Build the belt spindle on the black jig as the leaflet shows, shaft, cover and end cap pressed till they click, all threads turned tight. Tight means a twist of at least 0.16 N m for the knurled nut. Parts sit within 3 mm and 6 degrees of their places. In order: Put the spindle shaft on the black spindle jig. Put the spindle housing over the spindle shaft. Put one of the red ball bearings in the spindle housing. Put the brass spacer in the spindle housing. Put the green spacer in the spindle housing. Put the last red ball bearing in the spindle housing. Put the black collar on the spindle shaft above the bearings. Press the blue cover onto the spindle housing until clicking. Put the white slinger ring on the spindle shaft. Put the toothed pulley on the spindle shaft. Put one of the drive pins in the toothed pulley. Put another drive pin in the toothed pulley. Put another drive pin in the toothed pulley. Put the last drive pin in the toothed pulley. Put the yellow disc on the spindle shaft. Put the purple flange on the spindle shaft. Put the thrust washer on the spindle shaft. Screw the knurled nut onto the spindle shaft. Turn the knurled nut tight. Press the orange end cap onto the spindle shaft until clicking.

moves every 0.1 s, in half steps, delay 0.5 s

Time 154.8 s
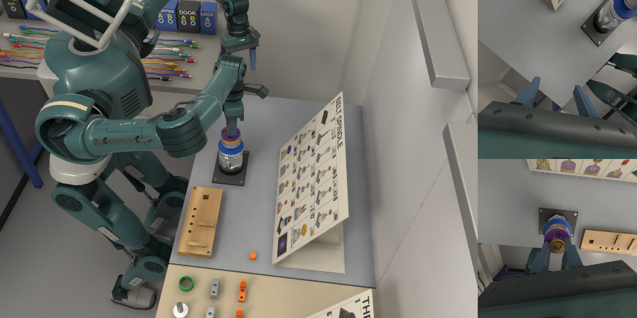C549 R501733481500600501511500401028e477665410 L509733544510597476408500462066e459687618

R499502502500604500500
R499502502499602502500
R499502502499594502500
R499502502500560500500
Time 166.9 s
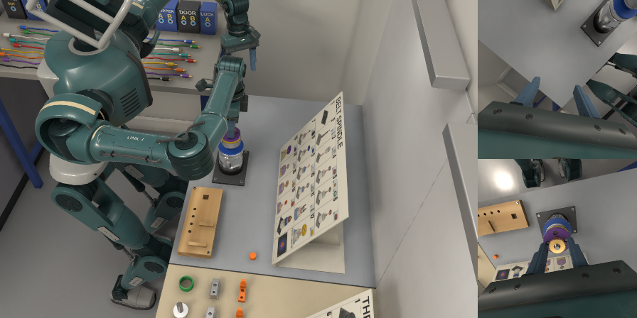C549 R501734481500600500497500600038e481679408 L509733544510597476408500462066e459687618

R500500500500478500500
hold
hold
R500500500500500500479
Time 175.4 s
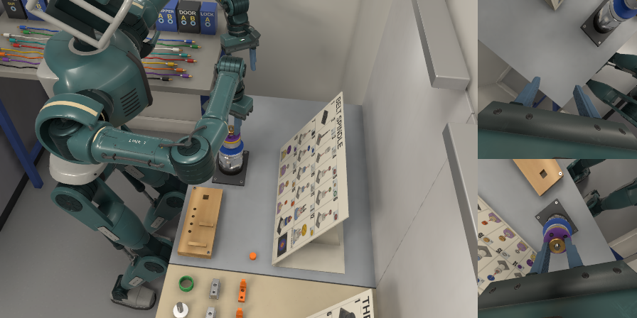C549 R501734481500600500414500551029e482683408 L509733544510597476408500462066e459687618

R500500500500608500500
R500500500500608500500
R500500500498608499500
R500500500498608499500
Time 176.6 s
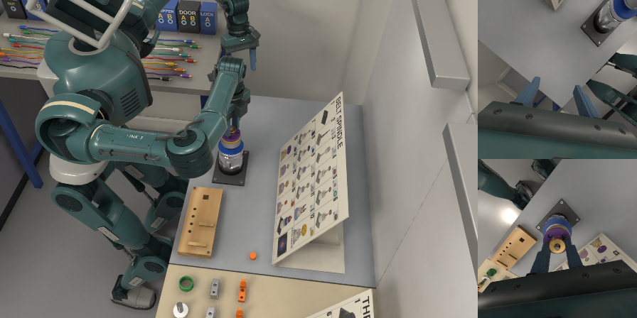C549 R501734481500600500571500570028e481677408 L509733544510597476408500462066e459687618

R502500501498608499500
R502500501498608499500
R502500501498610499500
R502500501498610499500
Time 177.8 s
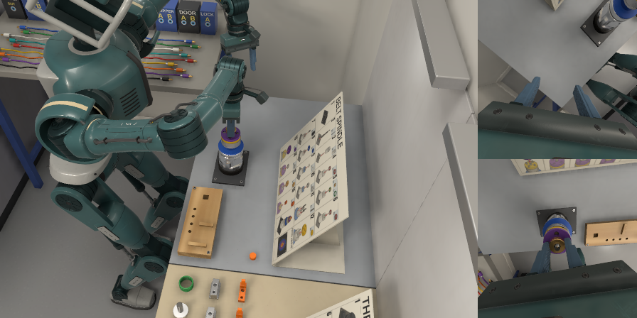C549 R501734481499600501492501400028e478665410 L509733544510597476408500462066e459687618

R501500498497602500500
R501500498497564500500
R501500498497524500500
R501500498500504500500
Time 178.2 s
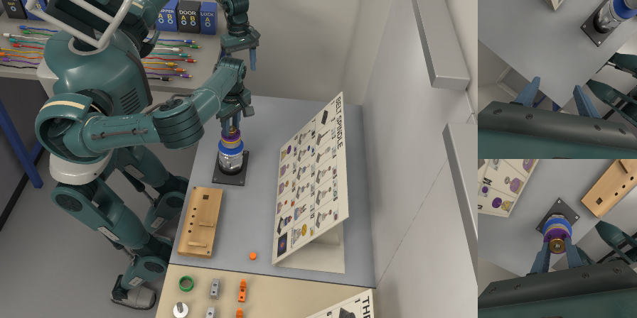C549 R501734481500600501423500436028e476660412 L509733544510597476408500462066e459687618

hold
hold
R501500498500500500511
hold
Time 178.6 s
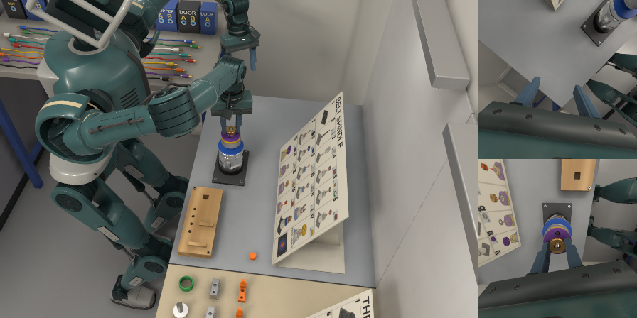C549 R501735481500600500401500490028e474655415 L509733544510597476408500462066e459687618

hold
hold
R499500502500492500500
R499500502500454500500
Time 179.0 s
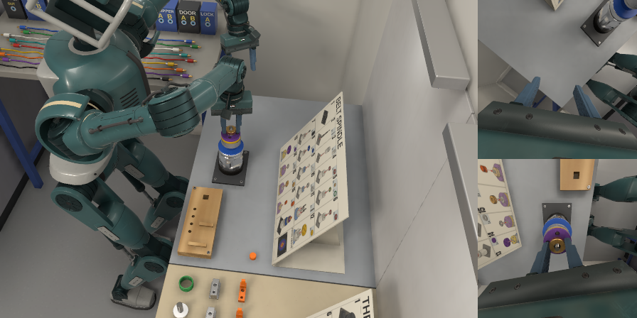C549 R501735481500600500400500490028e474655415 L509733544510597476408500462066e459687618

R500500500500414500500
R501500498500396500500
R500500500500392500500
R500500500500390500500
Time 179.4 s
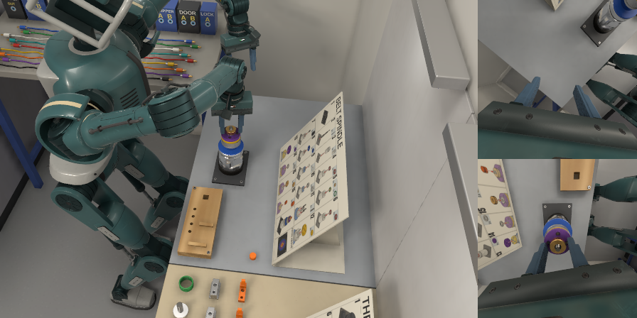C549 R501734481500600500400500490039e474655414 L509733544510597476408500462066e459687618

R500502500500390500500
R500502500500392500500
R500500500502392501500e505518494
R500500500502392501500
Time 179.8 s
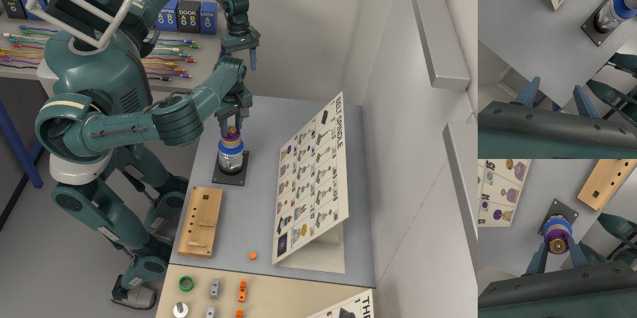C549 R501734481500600500425500434039e476659413 L509733544510597476408500462066e459687618

R500500500500392500500
R500500500500390500500
R500500500500390500500
R500500500500390500500
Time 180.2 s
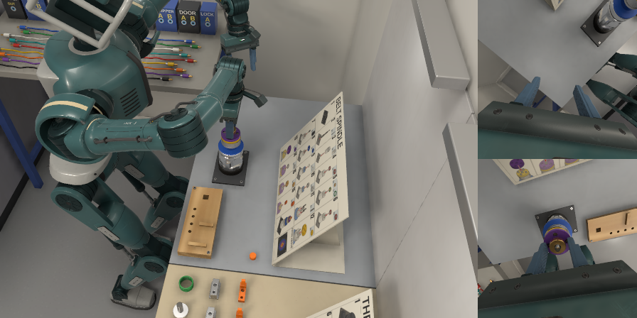C549 R501735481500600500496500400039e478665410 L509733544510597476408500462066e459687618

R500500500500392500500
R500500500500390500500e504516498
R500500500502390501500
R500500500500390503500
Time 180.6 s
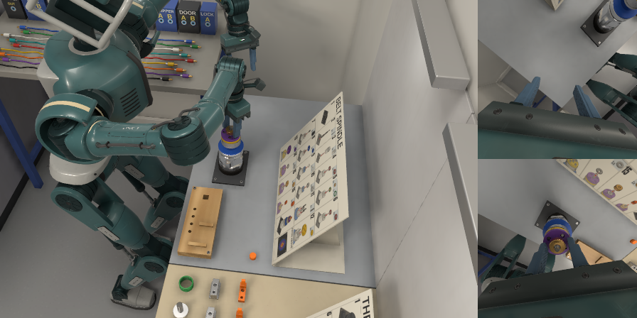C549 R501734481500600500569500428039e479669409 L509733544510597476408500462066e459687618

R500500500500392500500
R500502500500392500500e503512500
R500500500500392500500
R500500500500392500500
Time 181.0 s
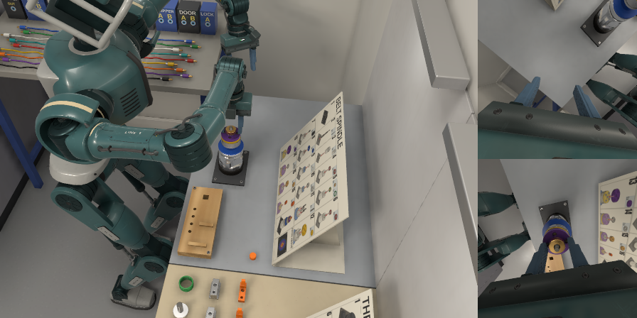C549 R501734481500600500600500500039e480674408 L509733544510597476408500462066e459687618

R500500500500390500500
R500500500502392501500
R500500500500390503500e502506501
R500500500499390502500
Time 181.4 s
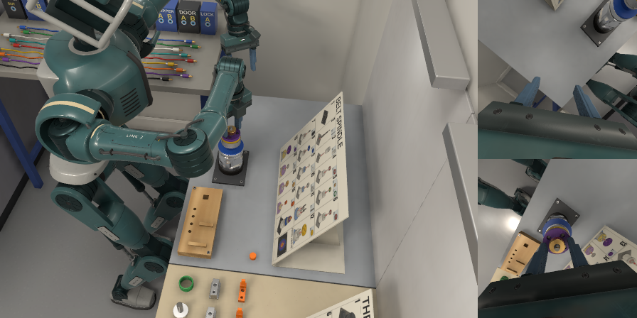C549 R501735481500600500570500572039e481677408 L509733544510597476408500462066e459687618

R500500500500390500500
R500500500500390500500
R500500500500398500500
R499500502500436500500
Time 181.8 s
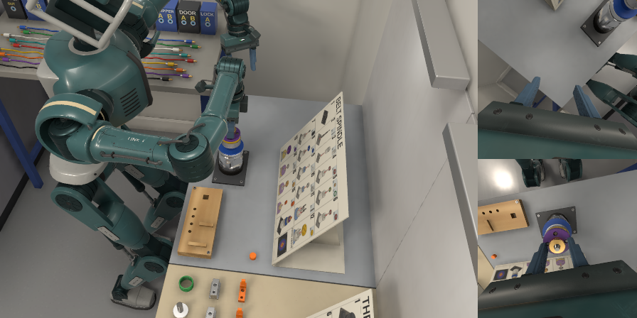C549 R501735481500600501496499600039e481681408 L509733544510597476408500462066e459687618

hold
hold
hold
R501500498500500500479
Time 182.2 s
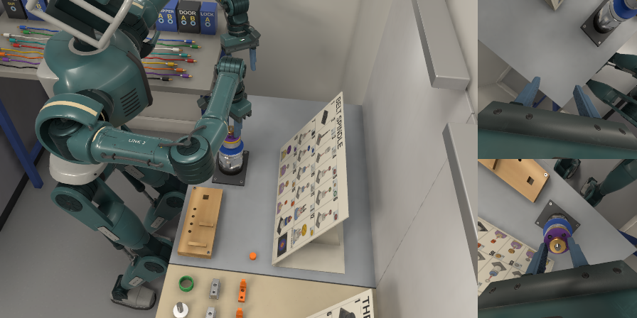C549 R501734481500600500425500566039e482682408 L509733544510597476408500462066e459687618

hold
hold
R502500501
hold
hold
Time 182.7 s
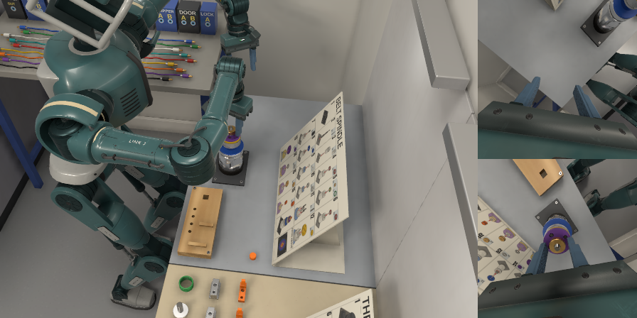C549 R501734481500600500414500551039e482683408 L509733544510597476408500462066e459687618

R500500500500524500500
R500500500500566500500
R502500501500594500500e499488502
R502500501500604500500
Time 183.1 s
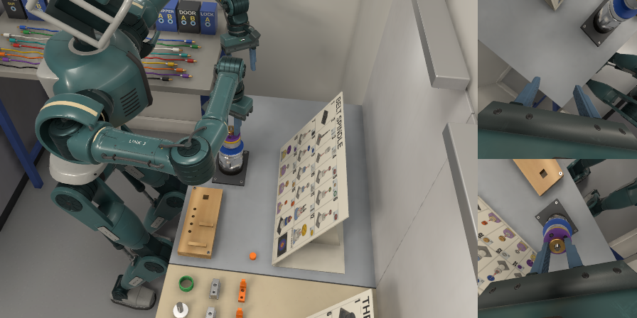C549 R501734481500600500414500551028e482683408 L509733544510597476408500462066e459687618

R500500500498604499500
R500500500498606499500
R500500500498606499500e497484500
R502500501498606499500
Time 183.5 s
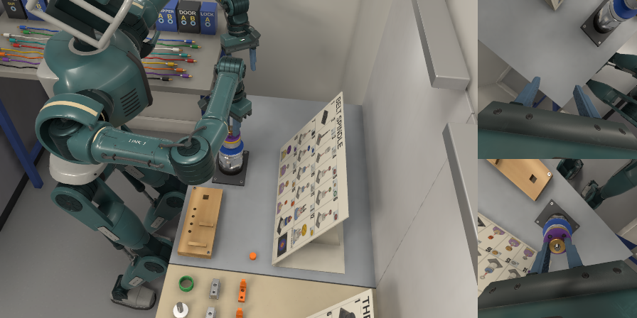C549 R501734481500600500434500575028e482683408 L509733544510597476408500462066e459687618

R502500501498606499500
R502500501498606499500
R502500501498606499500e497484503
R502500501498604499500
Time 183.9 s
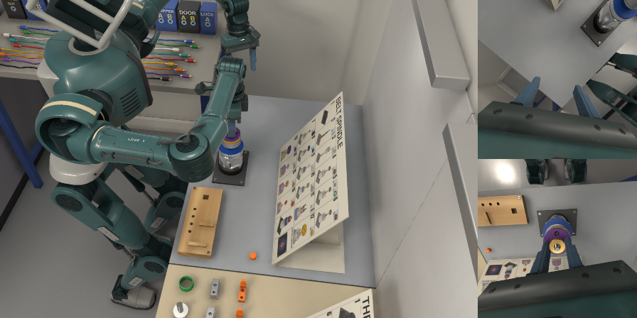C549 R501735481500600500505500600028e481681408 L509733544510597476408500462066e459687618

R502500501500606500500
R502500501500606500500e496480502
R502500501498606499500
R502500501498606499500
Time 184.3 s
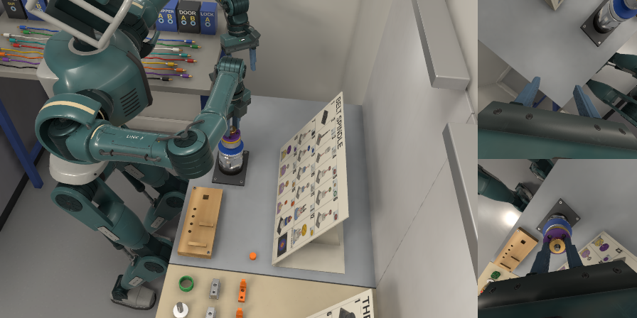C549 R501735481500600500574500567028e481678408 L509733544510597476408500462066e459687618

R502500501498606499500
R502500501500606497500
R502500501500604497500e493478505
R502500501498604499500
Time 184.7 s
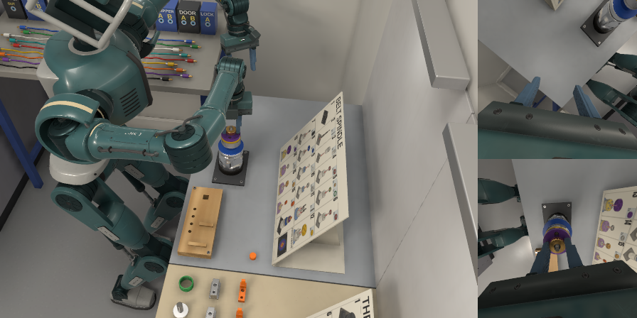C549 R501735481500600500600500495028e480674408 L509733544510597476408500462066e459687618

R502500501498606499500
R502500501498606499500
R502500501498604499500
R502500501498600499500e492474509
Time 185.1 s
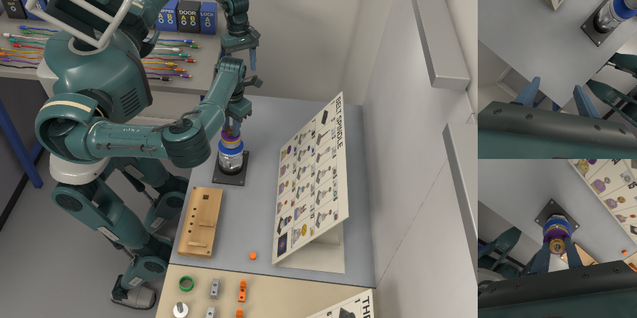C549 R501735481500600500567500426028e479671409 L509733544510597476408500462066e459687618

R502500501498586499500
R500500500498568499500
R500500500497558500500
R500500500499554502500
